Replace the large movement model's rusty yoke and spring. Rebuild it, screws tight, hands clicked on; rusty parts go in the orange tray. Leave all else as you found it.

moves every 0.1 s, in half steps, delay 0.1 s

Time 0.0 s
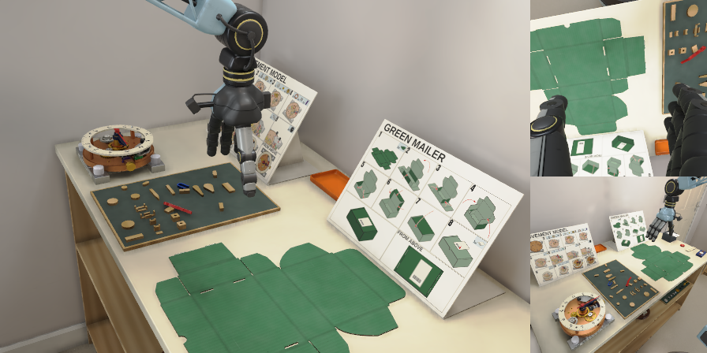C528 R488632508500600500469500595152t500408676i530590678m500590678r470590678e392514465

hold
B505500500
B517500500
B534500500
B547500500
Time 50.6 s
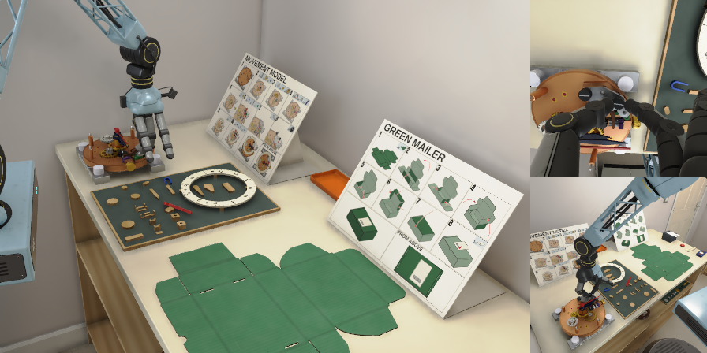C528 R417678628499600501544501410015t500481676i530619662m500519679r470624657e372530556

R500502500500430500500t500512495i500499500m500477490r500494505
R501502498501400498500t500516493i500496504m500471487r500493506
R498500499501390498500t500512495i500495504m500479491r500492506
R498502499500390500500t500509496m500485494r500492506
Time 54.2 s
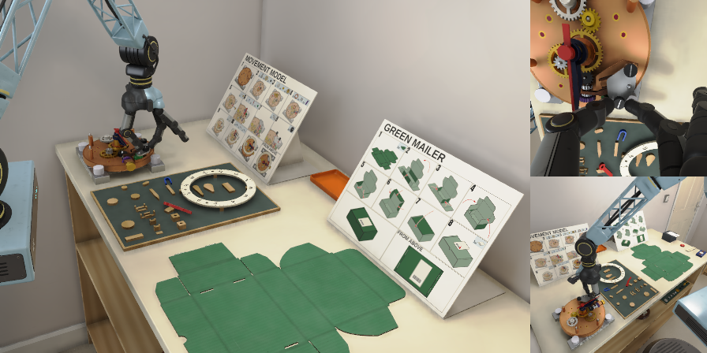C528 R417678628500600500585500552015t500481675i530613667m500519678r470613666e392528549

Rt500495500m500504500
Rm500503500
R500500500500520500500i500505496m500501500r500505496
R500500500500560500500i500508493r500508494
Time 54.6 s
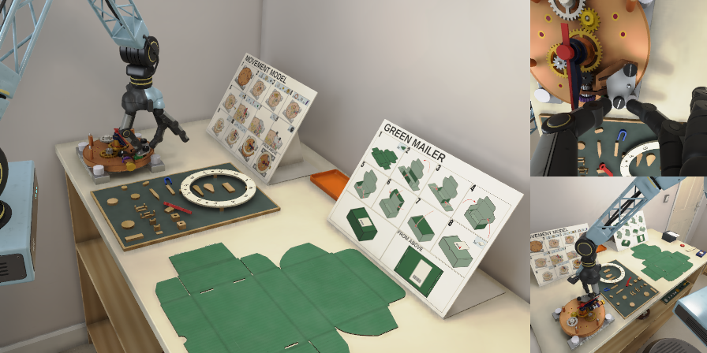C528 R417678628500600500586500552023t500477675i530613667m500523678r470613666e392528549

R500500500500592500500r500509493
R497500501500606500500i500508493r500507495
R500498500500608500500r500504497
R500498500500608500500t500499501i500504497r500502498
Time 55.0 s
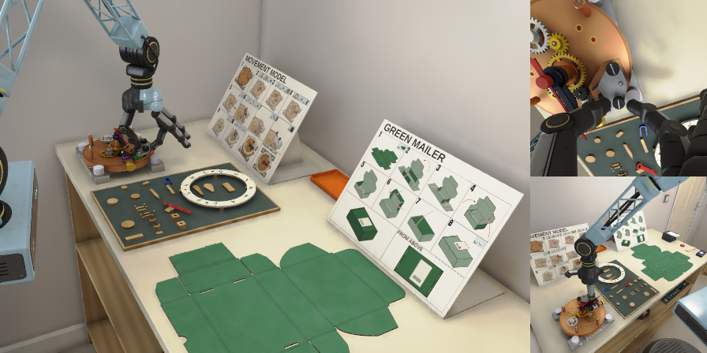C528 R417679628500600500600500491023t500476675i530622659m500523678r470624658e383528552

R502500501500608500500t500500501i500502498m500499500
R499500502500606500500t500503500m500496500
R501500503500606500500t500505500m500495500
R500500500500580500500t500505500m500495500
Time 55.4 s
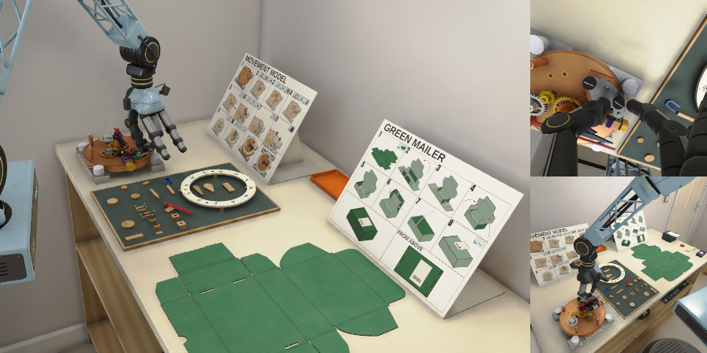C528 R416678628499600500566501425021t500477676i530621660m500521678r470620661e374529556

R500502500500540500500t500505500m500499500
R500502500500484500500t500505500m500501500
R500502500501432498500t500503498i500505496m500492497r500505496
R501500498501402498500t500509496i500501499m500481493r500501499
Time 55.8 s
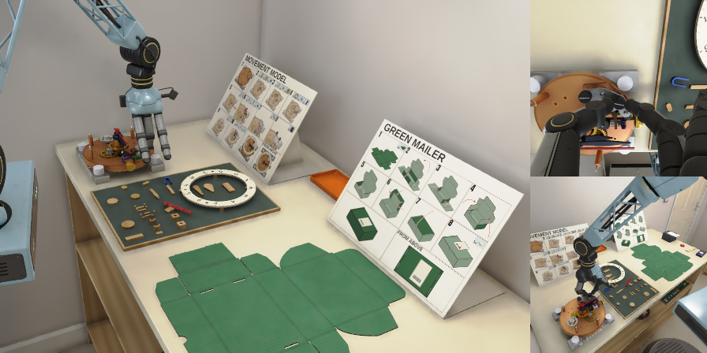C528 R417679628500600500553501415016t500481676i530619662m500520678r470619662e374529556

R499500497500392500500t500515493i500497502m500471487r500497502
R499500497500392500500t500516493i500493506r500493506
R499500497500392500500t500517493i500493505m500473488r500493505
R499500497500392500500t500513495i500496503m500479491r500496503
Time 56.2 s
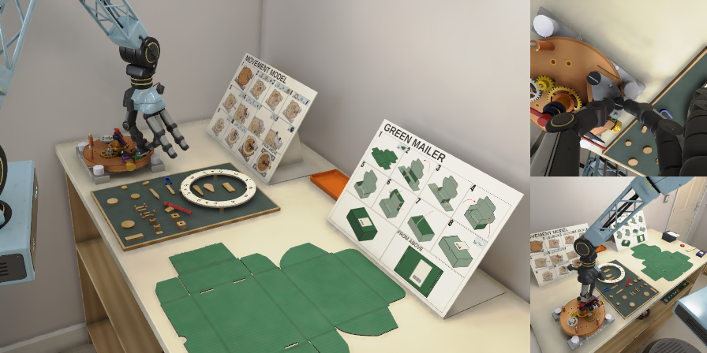C528 R417679628500600501597500474011t500482675i530613667m500517677r470613666e384528552

R499502497500392500500t500509497i500498501m500484494r500498501
R499502497500396500500t500505498i500499501m500490496r500499501
R499500497500426500500t500502499m500496499
R501500498499470502500t500500499i500501499m500499500r500501499
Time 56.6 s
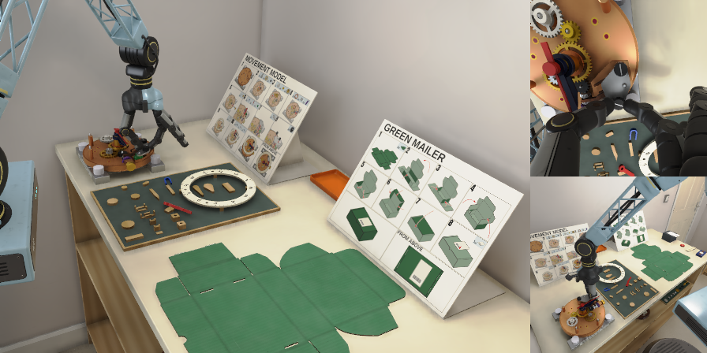C528 R417678628500600501589499546013t500482675i530611668m500518678r470611668e392528549

R501500498499528502500t500500499m500500499
R501500498499576502500t500499500
R498500499500602500500i500504497m500500499r500504497
R500498500500608500500t500498500m500502500
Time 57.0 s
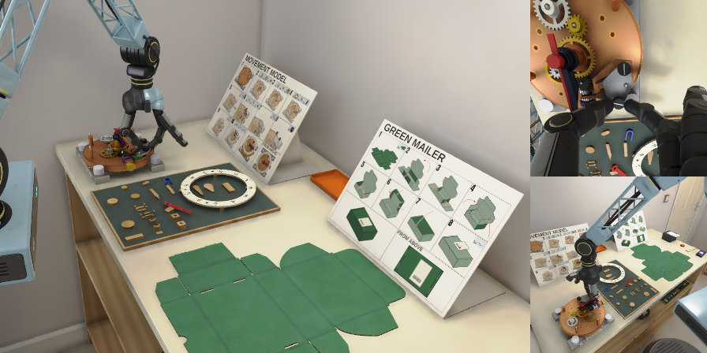C528 R417678628499600500598501521016t500480675i530607671m500519678r470607671e387528551

R500498500500608500500t500496500m500503500
R500500500500608500500t500497500
R499500502500608500500t500501501i500517487m500498501r500517487
R501500503500608500500t500503501m500496501
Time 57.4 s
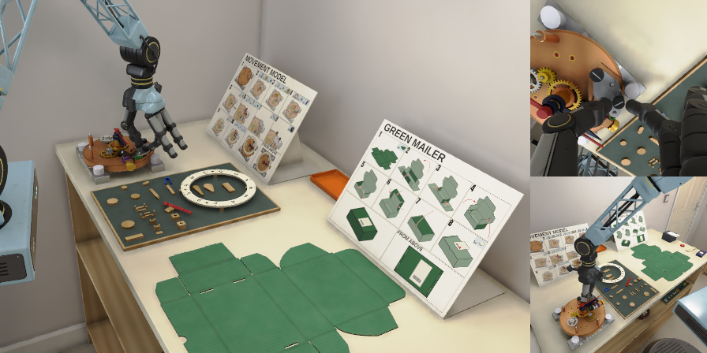C528 R416678628499600501585501448021t500477675i530608670m500522678r470609670e378528554

R502500501500600500500m500496500
R500500500500564500500t500505500
R500502500500520500500t500503499m500494498
R500502500500462500500t500509496i500499500m500483493r500499500
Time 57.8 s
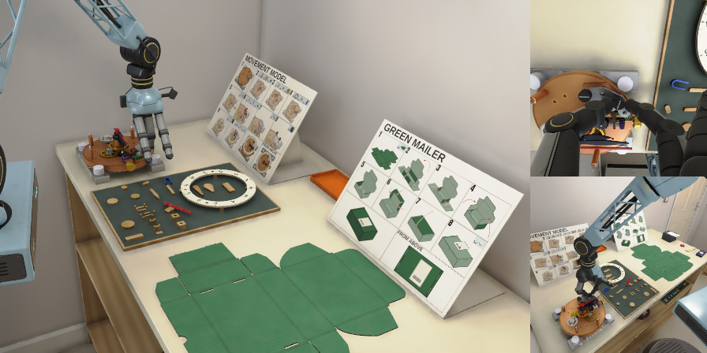C528 R416679628499600501544501410016t500481676i530622659m500520679r470622659e372530556

R501502498500418500500t500514493i500495504m500474488r500495504
R498500499501394498500t500516492i500492506m500472487r500492506
R498500499501390498500t500516493i500493505r500493505
R498500499500392500500t500515494i500495503m500475489r500495503
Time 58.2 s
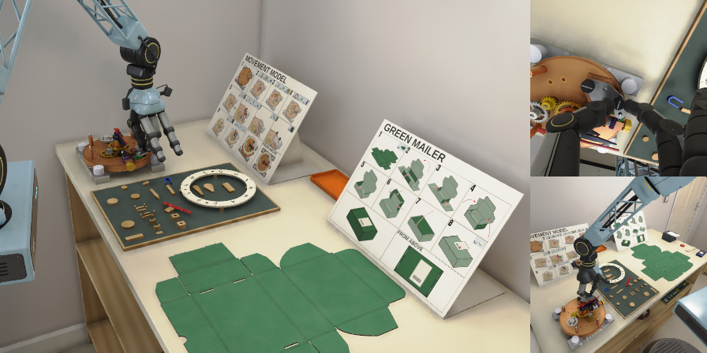C528 R417679628500600501585500447011t500483675i530612667m500517677r470612667e380528553

R501502498500392500500t500510496m500481492
R501502498500392500500t500506498i500504497m500486495r500504497
R499502497500392500500t500502500i500508494m500492498r500508494
R501502498500406500500t500501500i500506496m500495499r500506496
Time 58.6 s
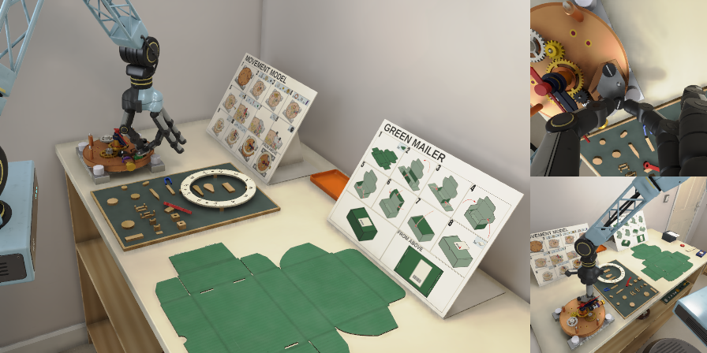C528 R417679628500600501598500520012t500482675i530605672m500517678r470605672e389528550

R501500498500444500500t500501500i500501500m500498500r500501500
R501500498500492500500t500501499i500499501m500500499r500499501
R500500500500548500500t500500499m500500499
R500500500499588502500t500499499m500500499
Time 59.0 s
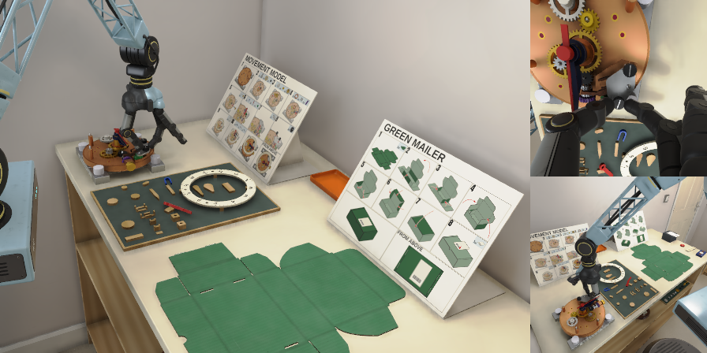C528 R417678628500600501588500547014t500481675i530606672m500519678r470606672e391528549

R500500500499608502500m500501500
R500500500500610500500t500497500i500502499m500502500r500502499
R500500500500608500500t500496500m500503500
R499500502500608500500t500496501i500505497m500501500r500505497
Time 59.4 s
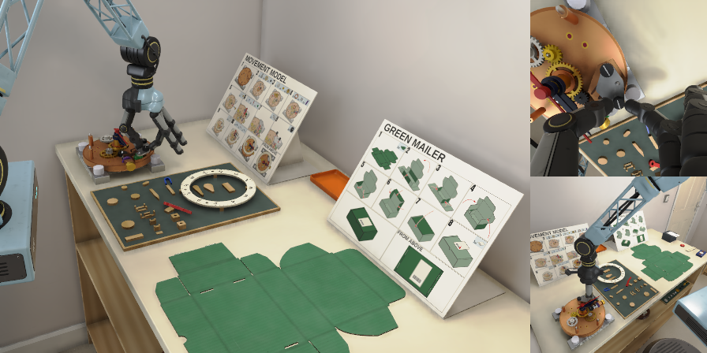C528 R417678628499600501597501476018t500479675i530607671m500520678r470607671e382528553

R502500501500608500500i500518486m500496500r500518486
R500500500500606500500t500498501m500496500
R500500500500588500500m500496501
R500502500500548500500t500502500m500497499
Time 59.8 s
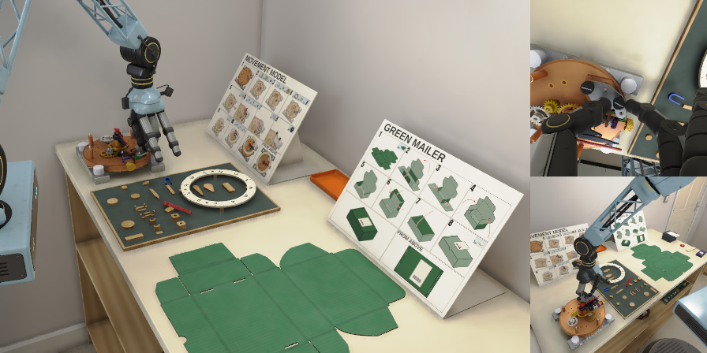C528 R417678628499600501555501416019t500476675i530621660m500519678r470621660e373529556

R500502500500496500500t500509497i500499501m500486494r500499501
R500502500501442498500t500515494i500494505m500477489r500494505
R500500500501406498500t500516494i500491508m500474488r500491508
R497498501501390498500t500514495i500491507m500475489r500491507
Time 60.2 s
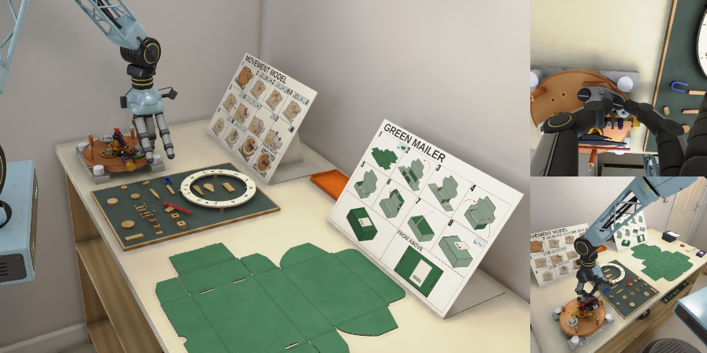C528 R417679628500600501564501423012t500481674i530621661m500517677r470621661e376529555

R497500501500388500500i500492506r500492506
R498500499500390500500t500509497i500494504m500481492r500494504
R498502499500390500500t500505499i500499500m500486495r500499500
R498502499500392500500t500501500i500504497m500492497r500504497
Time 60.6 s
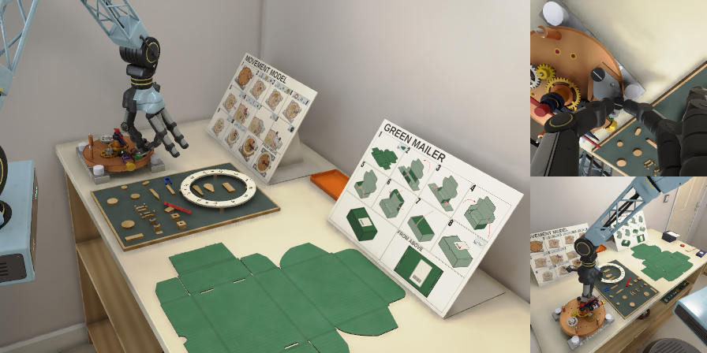C528 R417679628500600501599500489011t500482674i530607671m500516677r470607671e386528551

R498502499500392500500t500499500m500494498
R499502497500418500500t500501500i500505497m500497499r500505497
R499500497500458500500t500501500i500499500m500499500r500499500
Rt500501500i500499501m500500499r500499501
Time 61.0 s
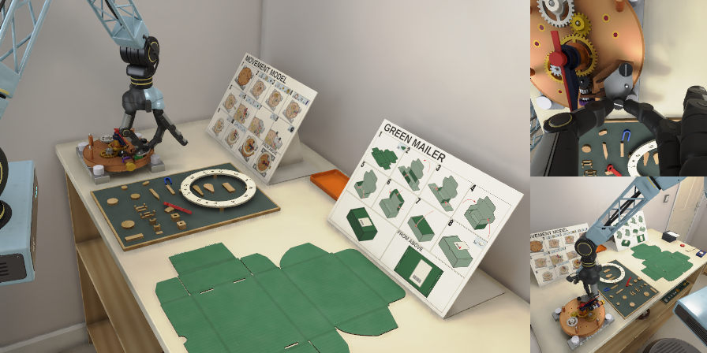C528 R417678628500600501585500552014t500481675i530608670m500518678r470609670e392528549

Rt500499500m500500499
Ri500496503r500496503
Rt500497500i500500501m500501500r500500501
Ri500501499m500501500r500501499
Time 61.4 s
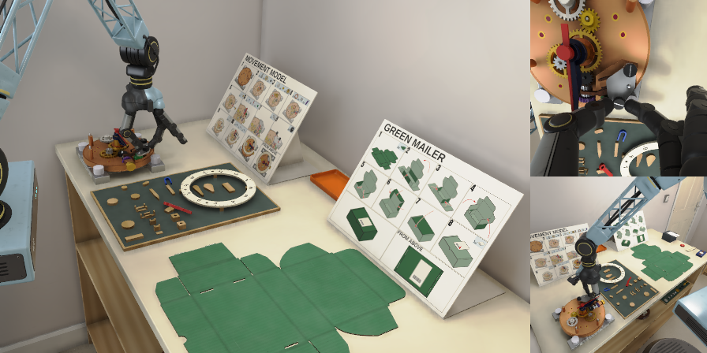C528 R417678628500600501585500552016t500480675i530606672m500519677r470606672e392528549

R500500500500510500500m500501500
R500498500500546500500
R500498500500584500500t500501500
R500498500500604500500t500501500i500508495r500508495
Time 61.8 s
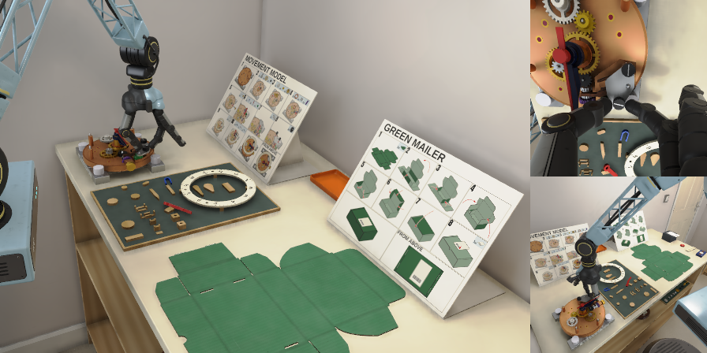C528 R417678628500600501594500534019t500478675i530602674m500520677r470602674e389528550

R500500500500608500500t500499500i500515490m500501500r500515490
R500500500500608500500t500498501i500512492m500502501r500512492
R499500502500608500500t500497501i500514489r500514489
R499498502500608500500t500501501i500512490m500498501r500512490
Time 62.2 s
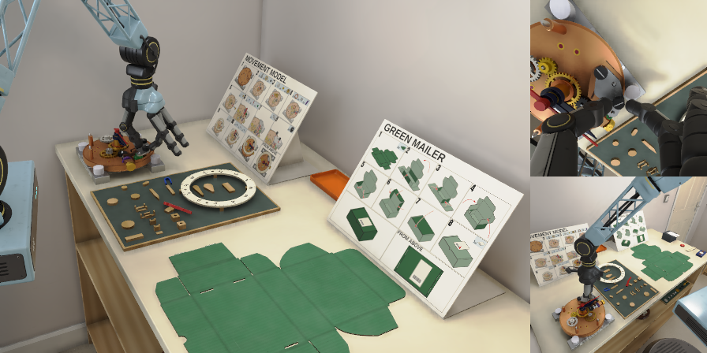C528 R417678628500600500592500460020t500478675i530613666m500521678r470613666e380528554

R502500501500608500500t500503501i500510491m500495500r500510491
R502500501500592500500
R500502500500552500500t500505500m500499500
R500502500500500500500t500505500
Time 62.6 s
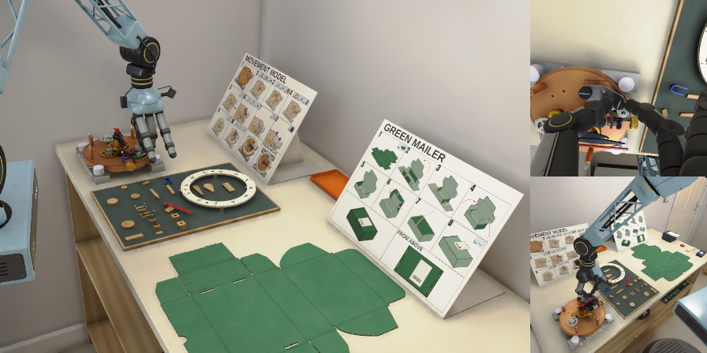C528 R417679628500600500545501411017t500479676i530620661m500519678r470620661e372530556

R501502498500446500500t500505498i500504497m500490497r500504497
R501500498500410500500t500511495i500500499m500479491r500500499
R499500497501394498500t500516492i500496503m500470486r500496503
R498500499501390498500t500517492i500492506m500472487r500492506
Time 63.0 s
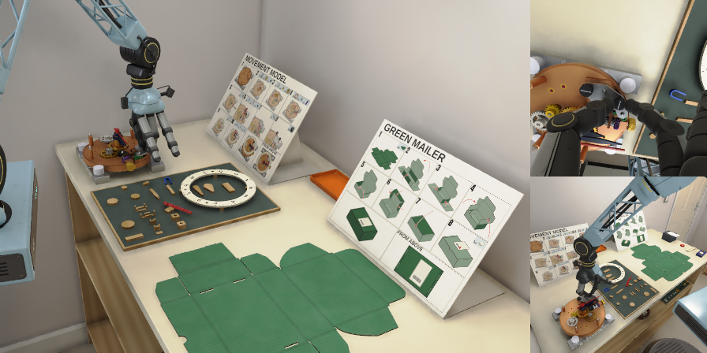C528 R417679628500600500576501435013t500481676i530620661m500518678r470620661e378529554

R499500497500390500500i500492506r500492506
R499500497499392502500i500492506r500492506
R501500498500394500500i500492505r500492505
R501500498500394500500i500492505r500492505
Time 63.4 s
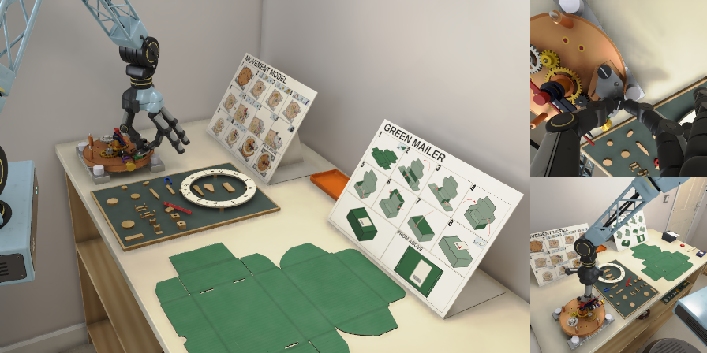C528 R417679628500600500600500507012t500482675i530611667m500517678r470611667e388528551

R501500498500416500500t500508497i500498501m500486495r500498501
R501500498500454500500t500500501i500505497m500499500r500505497
R501498498500510500500t500499500m500501500
R501498498499562502500
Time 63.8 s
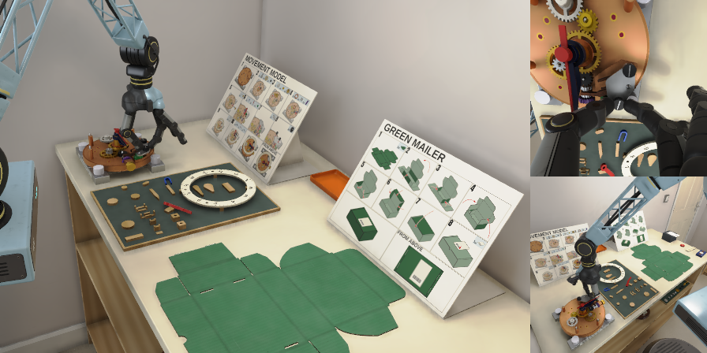C528 R417678628500600500585500552015t500481676i530610669m500519678r470610669e392528549

R500500500499596502500t500500499m500500499
R499500502500608500500t500499499m500501499
R499500502500610500500t500497500m500503500
R500500500500608500500t500497500m500503500
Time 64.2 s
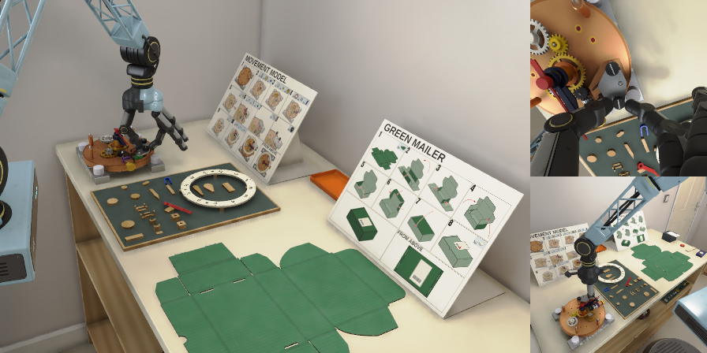C528 R417678628499600500599501489017t500479675i530612667m500520678r470612667e384528552

R500500500500608500500t500499500i500512490m500500501r500512490
R500500500500608500500t500504500m500496500
R500498500500606500500t500504500
R502500501500576500500m500495500
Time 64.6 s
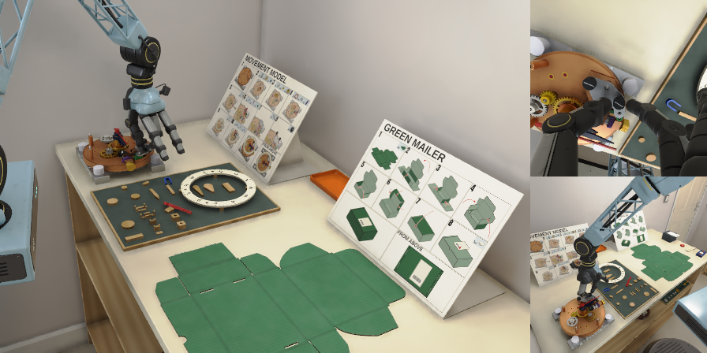C528 R417679628499600501564501423018t500479675i530622659m500520678r470622659e375529555

Rt500499500m500498499
R500502500501478498500t500506497i500497503m500487495r500497503
R498502499501430498500t500512495i500494505m500478490r500494505
R498502499501400498500t500516493i500493506m500473487r500493506
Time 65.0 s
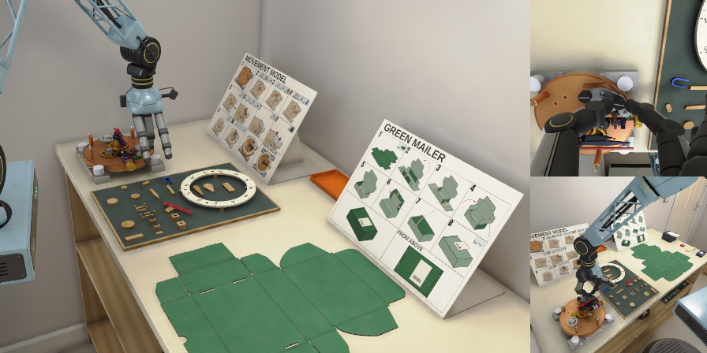C528 R417679628500600501554501416014t500481675i530623658m500518678r470623658e375529555

R498500499500390500500i500492506m500474488r500492506
R498500499500390500500t500515494i500492506r500492506
R498502499500392500500t500514495i500492506m500477490r500492506
R499502497500392500500t500510497i500492505m500482493r500492505
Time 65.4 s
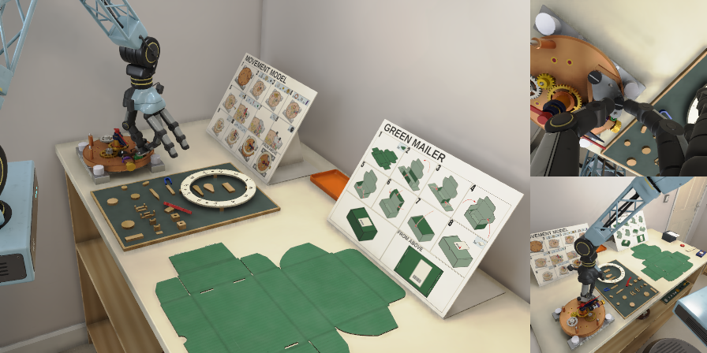C528 R417679628500600501597500476011t500482674i530614665m500517677r470614665e384528552

R499502497500392500500t500506498i500492505m500487496r500492505
R501502498500398500500t500503499i500495503m500492498r500495503
R501502498500430500500t500501499i500501499m500497499r500501499
R501500498500474500500t500500499i500505497m500499500r500505497
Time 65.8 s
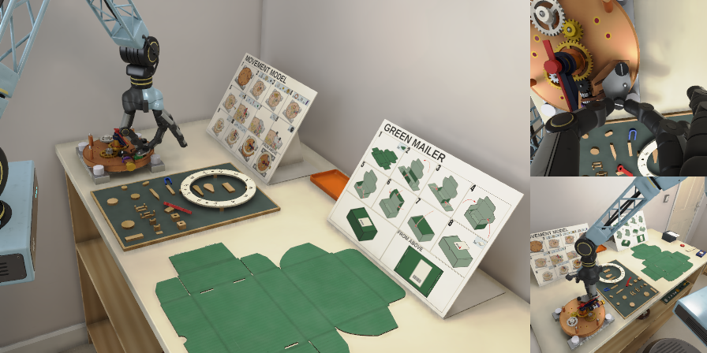C528 R417678628500600501586500550013t500481675i530606670m500518678r470606670e392528549

R501500498500534500500m500500499
R500500500499580502500t500500499m500500499
R500500500499604502500t500499500m500501499
R500500500500608500500t500498500m500501499
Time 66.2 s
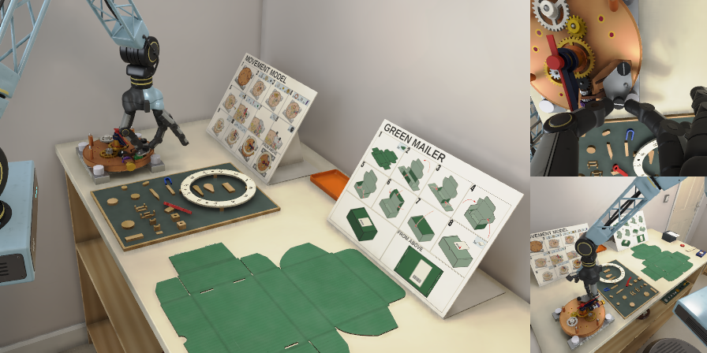C528 R417678628499600501598501520016t500481674i530611668m500520678r470611668e388528551

R500500500500608500500m500502500
R500500500500608500500t500498500
R502500501500608500500t500499501i500514489m500499501r500514489
R500498500500608500500t500502502m500497501
